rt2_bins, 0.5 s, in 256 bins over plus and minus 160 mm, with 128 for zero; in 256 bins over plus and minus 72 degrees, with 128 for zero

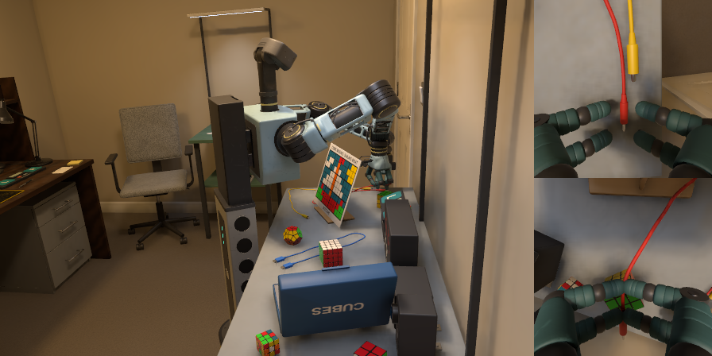R 439 -87 87, 0 0 -100, 2 100 0, 0, tips 19 -5 109, 19 7 109, -19 7 109, -19 -7 109. L 548 66 8, -3 1 -100, 58 81 -1, 23, tips 19 20 109, 19 -20 109, -19 -19 109, -19 20 109. Base. Camera -398 -1493 701, 26 91 -32, 95 -30 -8

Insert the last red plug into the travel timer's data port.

0 128 128 128 128 128 128 255 128 128 128 128 128 128 128 128 128 128 128 128 129 128 119 128 128 129 202 128 128 128 128 128 128 128 128 128 128 128 128 128 128 128
